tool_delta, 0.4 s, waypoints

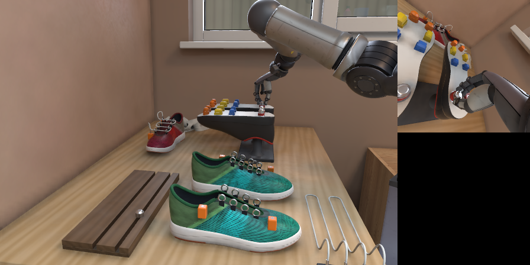R 229 211 1172, 0 100 -1, -66 1 75, 11, tips 12 26 104, 20 50 106, 5 49 105, -8 34 54. Base. Camera 382, 0 27 96, 100 0 0

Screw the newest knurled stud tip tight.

R501499500500501601489t503511497i499493498m500495498r500500496 B500500500
